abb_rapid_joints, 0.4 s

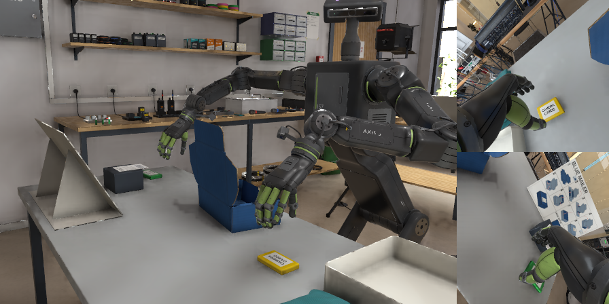R joints 101 72 -120 96 82 -32 -7, 519 -400 894, 11 -19 -98, 86 52 -1, 80, tips 15 -1 124, 21 94 125, 4 94 125, -13 94 122, -27 96 106. L joints 43 57 -42 100 44 -70 41, 542 346 896, 0 -1 -100, -99 -14 0, 75, tips 15 -2 125, 21 -92 126, 4 -92 125, -13 -92 121, -27 -91 108. Torso joints 417. Base. Camera 1013 1016 1202, -45 -87 -20, -89 46 1
T_ROB_R: MoveAbsJ [101.4,72.4,-120.3,96.1,82.3,-32.5,-6.9], vmax, fine, tool0;
T_ROB_R: g_MoveTo 80.5;
T_ROB_R: Set_thumb [14.9,-1.1,124.1];
T_ROB_R: Set_index [21.1,94.4,125.4];
T_ROB_R: Set_middle [3.7,94.3,125.0];
T_ROB_R: Set_ring [-12.6,94.4,121.9];
T_ROB_R: Set_little [-27.4,95.8,106.5];
T_ROB_L: MoveAbsJ [42.8,57.5,-42.0,100.1,44.3,-69.9,41.3], vmax, fine, tool0;
T_ROB_L: g_MoveTo 75.5;
T_ROB_L: Set_thumb [14.7,-1.6,124.8];
T_ROB_L: Set_index [21.2,-91.9,125.5];
T_ROB_L: Set_middle [4.4,-92.3,125.3];
T_ROB_L: Set_ring [-12.5,-92.2,121.4];
T_ROB_L: Set_little [-27.2,-91.2,108.5];
Set_torso [417.5];
Set_base [0.0,0.0,0.0];

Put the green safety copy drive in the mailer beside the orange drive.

T_ROB_R: MoveAbsJ [99.4,66.2,-121.4,78.1,84.1,-29.1,-3.5], vmax, fine, tool0;
T_ROB_R: g_MoveTo 80.2;
T_ROB_R: Set_thumb [15.0,-0.8,123.8];
T_ROB_R: Set_index [21.1,94.5,125.4];
T_ROB_R: Set_middle [3.8,94.5,125.0];
T_ROB_R: Set_ring [-12.6,94.6,121.9];
T_ROB_R: Set_little [-27.5,96.3,106.8];
T_ROB_L: MoveAbsJ [42.9,57.5,-42.0,100.1,44.4,-69.9,41.3], vmax, fine, tool0;
T_ROB_L: g_MoveTo 75.3;
T_ROB_L: Set_thumb [14.7,-1.7,124.8];
T_ROB_L: Set_index [21.5,-92.1,125.1];
T_ROB_L: Set_ring [-12.5,-92.4,121.4];
T_ROB_L: Set_little [-27.9,-94.0,107.3];
Set_base [0.0,-0.1,0.0];
